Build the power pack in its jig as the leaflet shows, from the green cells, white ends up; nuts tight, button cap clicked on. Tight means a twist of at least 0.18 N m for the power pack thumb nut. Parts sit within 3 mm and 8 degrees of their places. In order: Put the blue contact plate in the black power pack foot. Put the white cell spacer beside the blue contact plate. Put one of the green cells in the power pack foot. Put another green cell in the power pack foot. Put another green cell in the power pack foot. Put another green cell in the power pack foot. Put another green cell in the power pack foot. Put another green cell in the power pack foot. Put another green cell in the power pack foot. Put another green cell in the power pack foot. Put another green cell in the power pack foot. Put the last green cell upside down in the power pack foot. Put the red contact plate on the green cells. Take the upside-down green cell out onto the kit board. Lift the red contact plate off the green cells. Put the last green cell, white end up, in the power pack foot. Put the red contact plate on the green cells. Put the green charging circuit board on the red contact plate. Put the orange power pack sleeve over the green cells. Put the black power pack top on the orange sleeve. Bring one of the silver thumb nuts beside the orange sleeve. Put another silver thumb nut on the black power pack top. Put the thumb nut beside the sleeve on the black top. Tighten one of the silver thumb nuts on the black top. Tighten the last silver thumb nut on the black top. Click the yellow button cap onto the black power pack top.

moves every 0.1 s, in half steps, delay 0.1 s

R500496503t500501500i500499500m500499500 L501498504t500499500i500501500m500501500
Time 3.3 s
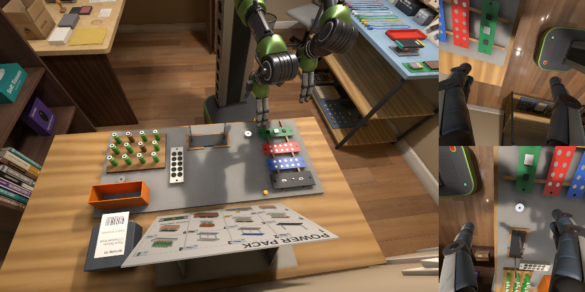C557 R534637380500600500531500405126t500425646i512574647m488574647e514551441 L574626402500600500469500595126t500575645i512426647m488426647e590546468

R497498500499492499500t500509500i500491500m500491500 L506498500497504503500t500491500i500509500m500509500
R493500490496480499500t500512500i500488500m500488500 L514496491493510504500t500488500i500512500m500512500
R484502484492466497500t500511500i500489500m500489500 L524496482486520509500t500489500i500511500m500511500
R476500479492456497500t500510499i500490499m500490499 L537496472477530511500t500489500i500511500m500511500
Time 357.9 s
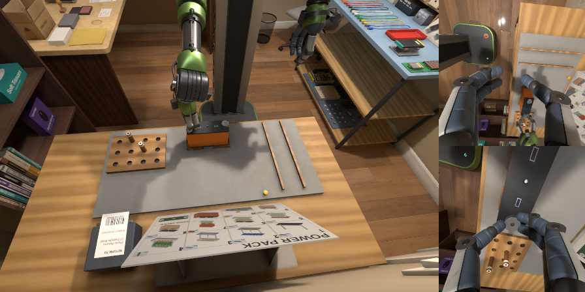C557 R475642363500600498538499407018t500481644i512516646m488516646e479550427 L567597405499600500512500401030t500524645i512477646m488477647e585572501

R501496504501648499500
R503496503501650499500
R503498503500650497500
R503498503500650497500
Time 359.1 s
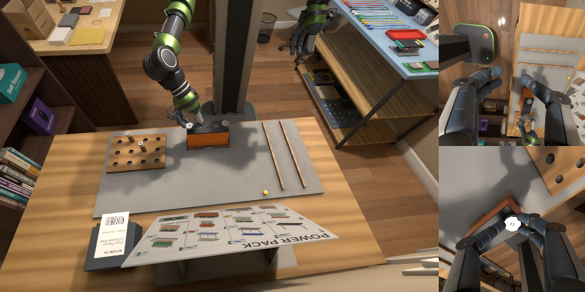C557 R475642363499600501416499554018t500481644i512516646m488516646e471565454 L567597405499600500512500401030t500524645i512477646m488477647e585572501

R501496501497562500500t500504499i500498499m500497499
R501498501497504500500t500499500i500500499m500501500
R501498504499444501500t500498500i500502500m500502500
R501498504499398501500t500497500i500502500m500502500
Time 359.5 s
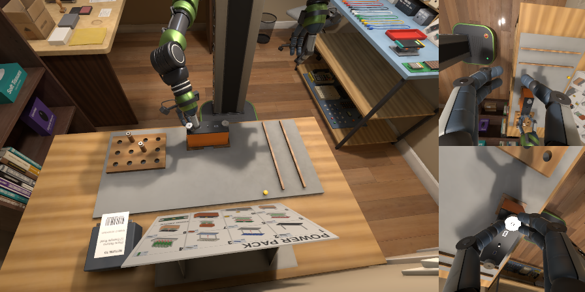C557 R475642363501600500436500577020t500480645i512518646m488518646e473568461 L567597405499600500512500401030t500524645i512477646m488477647e585572501

R501498504499370501500
R500498503500356500500
R500498503501352499500t500501500
R503496503501350499500
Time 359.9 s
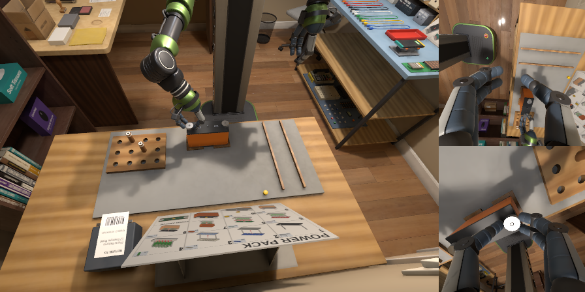C557 R475642363499600499404499527024t500478645i512519646m488519646e470564451 L567597405499600500512500401030t500524645i512477646m488477647e585572501

R501496504501350499500i500502500m500502500
R503496506503350500500
R500496506503350500500
R500496506503350500500
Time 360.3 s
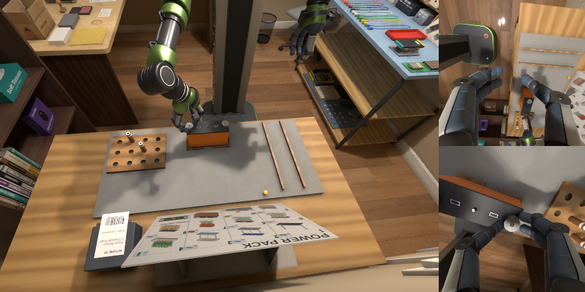C557 R475642363500600498422499437025t500479645i512521646m488521646e470555435 L567597405499600500512500401030t500524645i512477646m488477647e585572501

R500494506501350501500
R500494506501352501500
R500496506501352504500
R499496504501350504500
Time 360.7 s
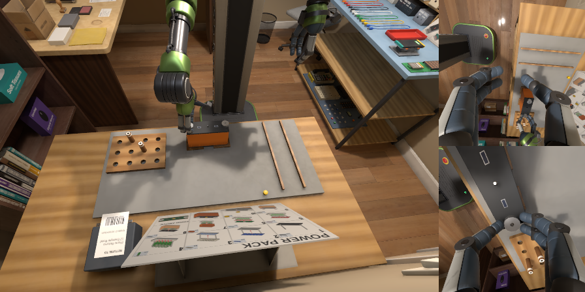C557 R475642363501600499495499400025t500479645i512521646m488521646e474547424 L567597405499600500512500401030t500524645i512477646m488477647e585572501

R499496504500350503500t500499500
R499496504500350503500
R499498504500350503500
R499498501499350504500m500501500
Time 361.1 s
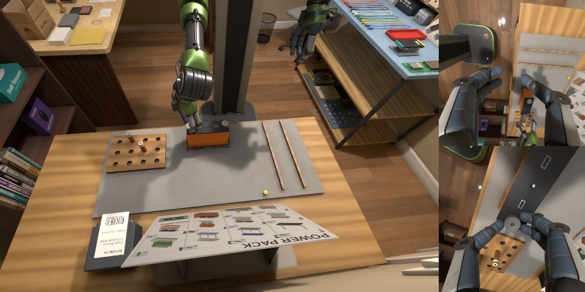C557 R475642363502600500571498430026t500478645i512521646m488521646e480551429 L567597405499600500512500401030t500524645i512477646m488477647e585572501

R499498501497350503500
R499498501497350503500
R499498501497350503500t500499500
R500498500497350503500
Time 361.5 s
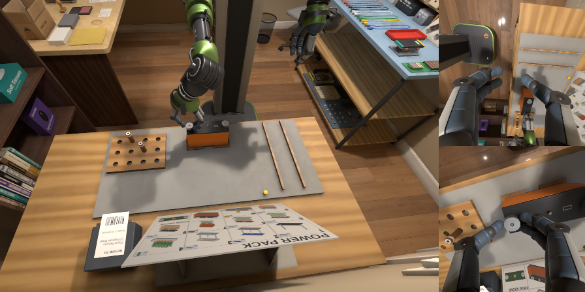C557 R475642363502600501600498496027t500478645i512521646m488522646e481561445 L567597405499600500512500401030t500524645i512477646m488477647e585572501

R500498500496352501500
R500498500494354500500
R500498500494368500500t500504500i500496500m500495500
R500496500494390500500
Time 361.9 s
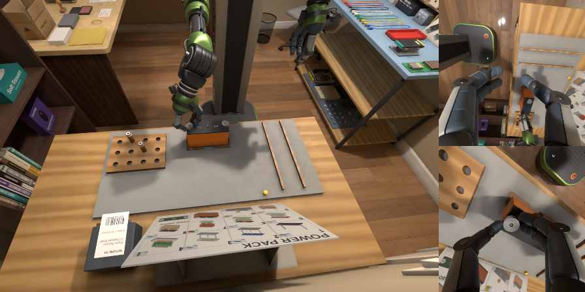C557 R475642363500600502562498578028t500477645i512521646m488522646e479567459 L567597405499600500512500401030t500524645i512477646m488477647e585572501

R501496499494422500500t500501500i500499500m500499500
R501496499496456499500t500503498i500499499m500499499
Rt500507497i500497498m500497498
Rt500511497i500492498m500492498
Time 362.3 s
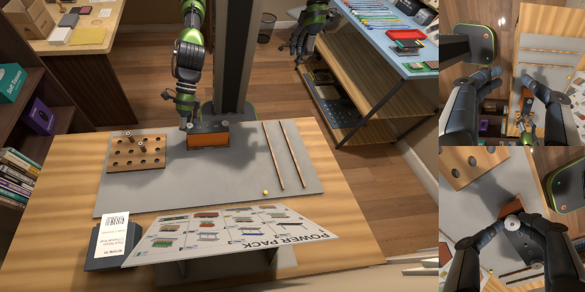C557 R475642363500600500524500597022t500480644i512519646m488518646e476569465 L567597405499600500512500401030t500524645i512477646m488477647e585572501

hold
R500498503t500508498
R500498503500506500500t500510496i500491497m500492497
R500500503500538500500t500515494i500487496m500488496
R500500503500576500500
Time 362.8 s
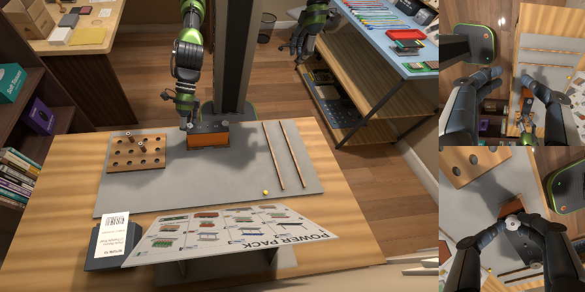C557 R475642363500600500523500597018t500482644i512517646m488517646e476569465 L567597405499600500512500401030t500524645i512477646m488477647e585572501

R499500504500610500500t500516494m500488496
R499498504500628500500t500515494
R499498504500638500500i500489496m500489496
R500498503501640501500
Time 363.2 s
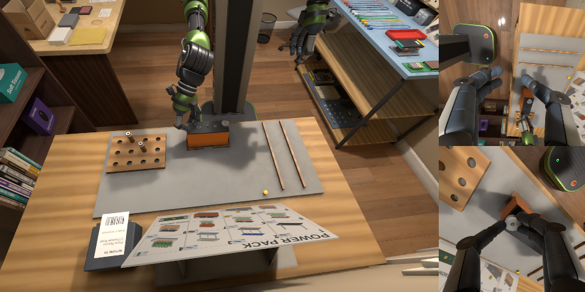C557 R475642363501600500567499574017t500482644i512516646m488516646e478568460 L567597405499600500512500401030t500524645i512477646m488477647e585572501

R500498503501642501500
R500498506503642503500
R500498506501642501500t500514495m500490496
R500498506501642501500
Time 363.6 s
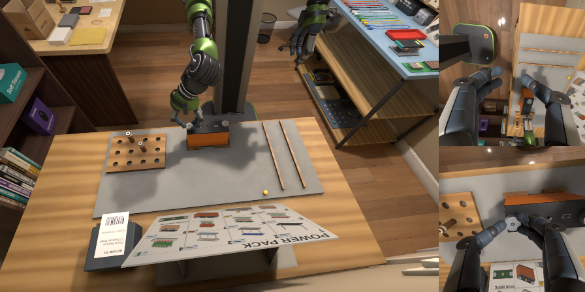C557 R475642363501600499600499503017t500482644i512516646m488516646e481562447 L567597405499600500512500401030t500524645i512477646m488477647e585572501

R501498504503642500500i500490496
R501498504503642500500
R501498504503640500500
R501498504503640500500
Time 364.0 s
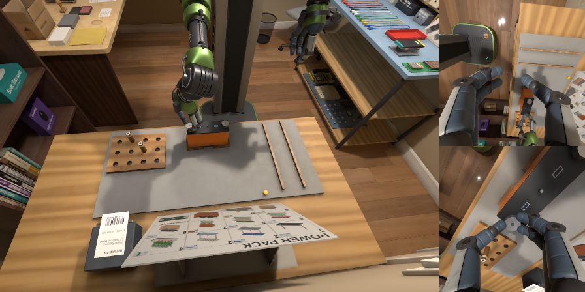C557 R475642363501600499572499430017t500482644i512516646m488516646e480553432 L567597405499600500512500401030t500524645i512477646m488477647e585572501

R501498504501640499500
R501496504501642499500t500515494i500489496m500489496
R501498504501642499500t500523489i500482493m500483493
R501498504501642499500t500524488i500481492m500482492
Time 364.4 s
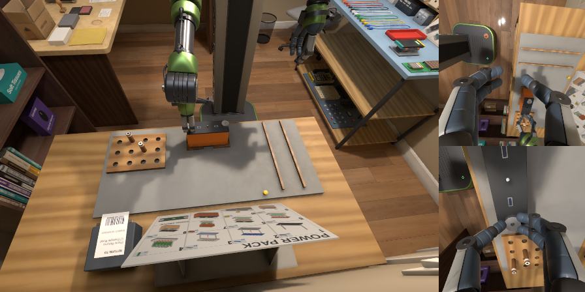C557 R475642363500600499511499401017t500482644i512516646m488516646e476546424 L567597405499600500512500401030t500524645i512477646m488477647e585572501

R503498503500642497500m500481492
R501498501500640497500t500523489
R501498501500630497500i500480492
R501498501500616497500
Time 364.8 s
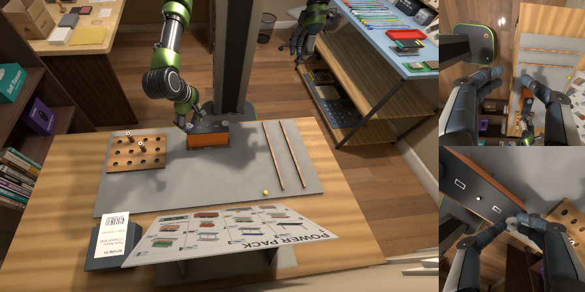C557 R475642363499600500429499430016t500483643i512516646m488516645e470552431 L567597405499600500512500401030t500524645i512477646m488477647e585572501

R501498501499602499500
R501498501499596499500
R501498501497594500500
R500498503499594501500
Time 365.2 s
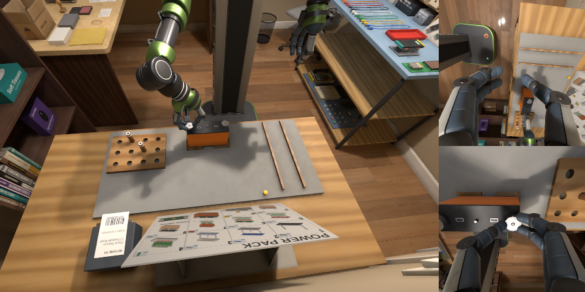C557 R476642363500600500401500484015t500483643i512516646m488516645e469560442 L567597405499600500512500401030t500524645i512477646m488477647e585572501

R500498503499594501500
R500500503500594500500
R500500503497594500500
R500500503499592501500
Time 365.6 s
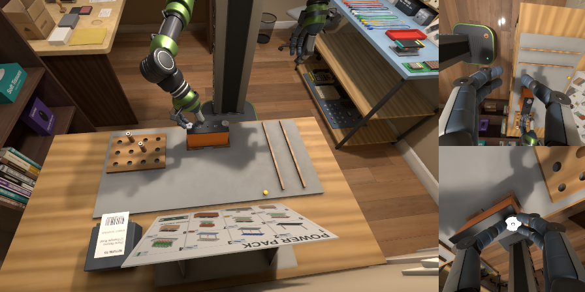C557 R476642363500600501407500536016t500483643i512516646m488516646e471565452 L567597405499600500512500401030t500524645i512477646m488477647e585572501

R500500503499572501500
R500500503499544501500
R501500504
Rt500520491m500479490
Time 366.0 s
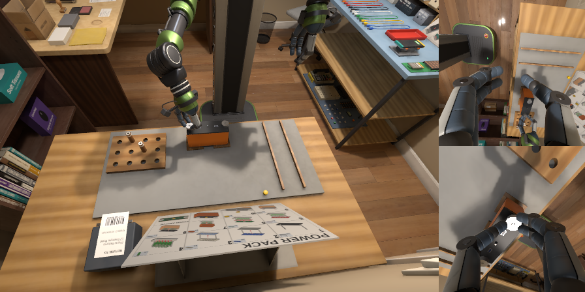C557 R475641362501600500430501571015t500484643i512516646m488517646e472567459 L567597405499600500512500401030t500524645i512477646m488477647e585572501

Rt500516493i500483493m500481492
hold
Rt500515494i500485493m500483493 L504502496500498500500
Rt500507498i500492496m500490496 L511508483500492500500
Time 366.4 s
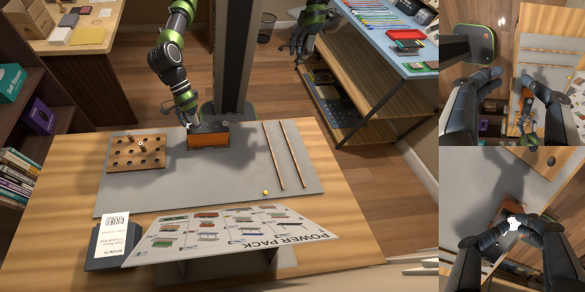C557 R475641362501600499432502573010t500488641i512514646m488516646e472567460 L567597405499600500512500401030t500524645i512477646m488477647e585572501

R503500506t500494502i500503499m500501499 L521516462500482500500
R503484506t500487504i500509501m500507501 L535530433500468500500
R503460506t500485504i500510501m500508500 L548538409500458500500
R501424501t500486504i500510502m500507501 L553546395500452500500
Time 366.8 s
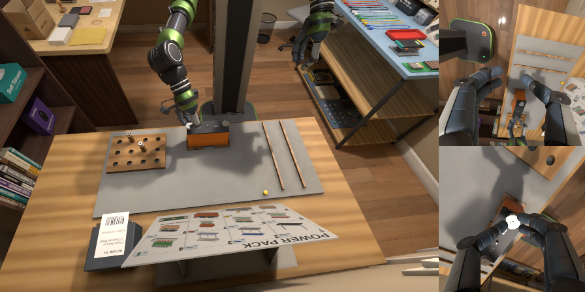C557 R475641363501600500432501573015t500485643i512517645m488518646e472568460 L570599399499600500520500402030t500524645i512477646m488477647e584572496

R500394500t500495501i500504500m500503500 L556548389499448499500
R499376501t500499500i500501500 L556548387499448499500t500497499i500503499m500503499
R499368504t500502499i500499500 L556548387499448499500t500497500i500503500m500503500
R499366504 L556548387499448499500t500498500i500502500m500502500
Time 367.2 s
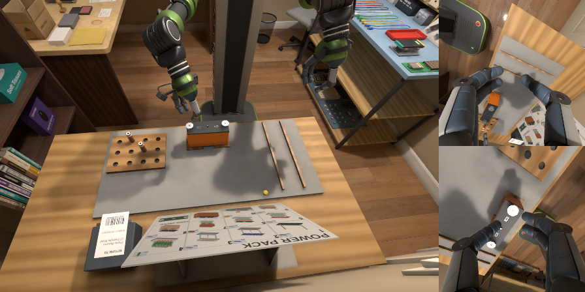C557 R476624363500600499432501573034t500473646i512525646m488524646e473568462 L580608379499600501550501413027t500523645i512479646m488478646e582570481

R494372511500506500500t500501500 L556548387499448499500t500501501i500500501m500500501
R486392534500518500500 L556548389499446499500t500499500i500501500m500501500
R473416564503536500500 L553544395497450497500t500501500i500501500
R461444593503552500500 L545536415497458497500t500498500i500502500m500502500
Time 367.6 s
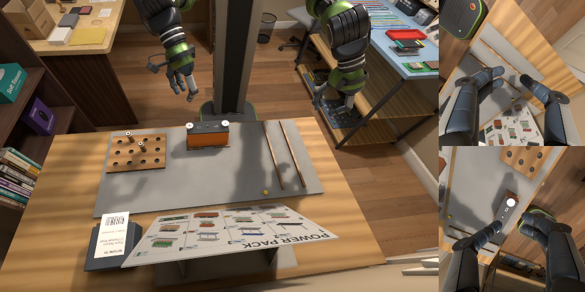C557 R474604365500600499436501577032t500475645i512524647m488524646e473568462 L589617360499600501573501432025t500522645i512480647m488479647e582563461

R452462610501562499500 L532524439497470497500t500495499i500504499m500504499
R449474619500566500500 L518512467t500499500i500499500m500500501
R452480613500564500500 L508504489499492499500i500499500m500499500
R462484595501552501500 Lt500502501
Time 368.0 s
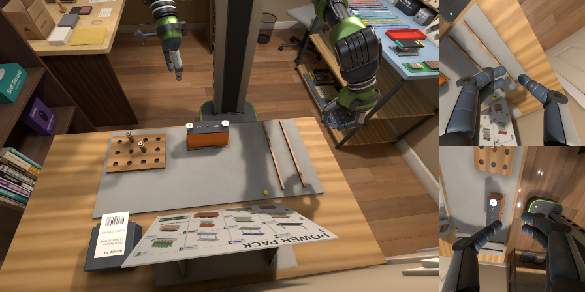C557 R466597382501600499465501594032t500475646i512524647m488524646e474571477 L594621350500600500583500445021t500519645i512482646m488481647e583554446

R472490568501538501500 L501498501
R485494538501522501500
hold
R497498506 L500500500
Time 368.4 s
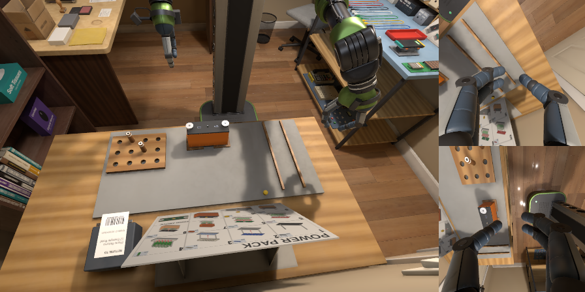C557 R462596393501600499485501599032t500475646i512524647m488524646e476572489 L594621350500600500584500445023t500521646i512481646m488480647e583553445

hold
hold
hold
hold
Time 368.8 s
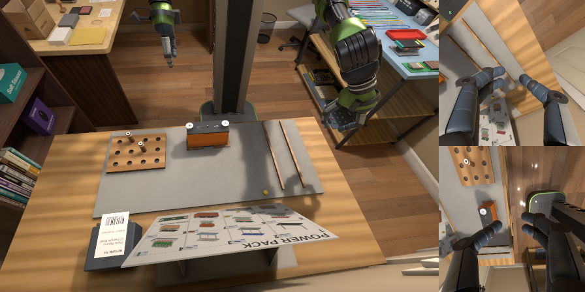C557 R462596393500600500487500599032t500475646i512524647m488524646e476572490 L594621350500600500584500445023t500521646i512481646m488480647e583553445

B501499500
R501500501 B505493500
B511482500
B518470501
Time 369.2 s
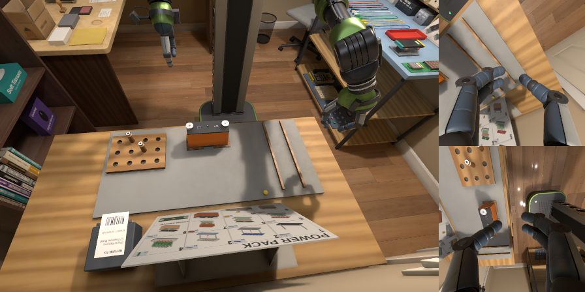C557 R461595393500600499487501599032t500475646i512524647m488524646e475572489 L593621349500600500584500445023t500521646i512481646m488480647e582553445

B524461501
B529453501
B533447501
B535444501
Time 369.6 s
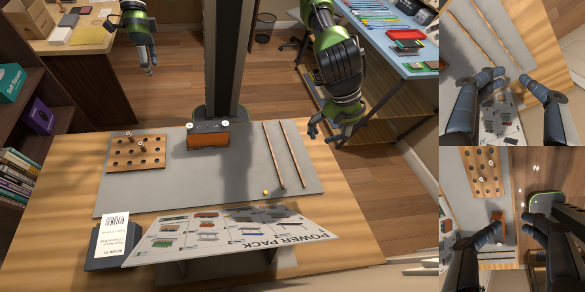C557 R448596382500600500486500599032t500475646i512524647m488524646e461572478 L580621338500600500584500445023t500521646i512481646m488480647e568553433

B535444501
B533447501
B530451502
B526458501
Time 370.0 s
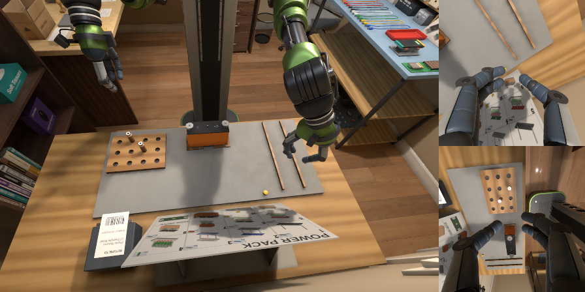C557 R424596362500600500486500599032t500475646i512524647m488524646e440572461 L557621319500600500584500446023t500521646i512481646m488480647e547554417

B521466501
B515477500
B507488500
hold
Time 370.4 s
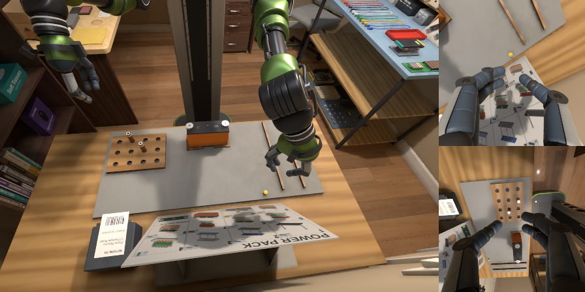C557 R412596352501600500486500599032t500475646i512524647m488524646e427572450 L545621309501600500584500446023t500521646i512481646m488480647e534554406

hold
hold
hold
hold
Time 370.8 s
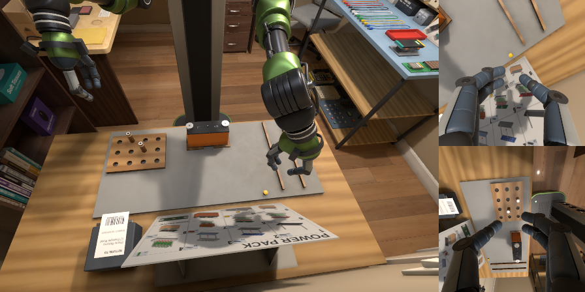C557 R414595353500600499486501599032t500475646i512524647m488524646e426572450 L546621311500600500584500446023t500521646i512481646m488480647e534554406

hold
hold
hold
hold
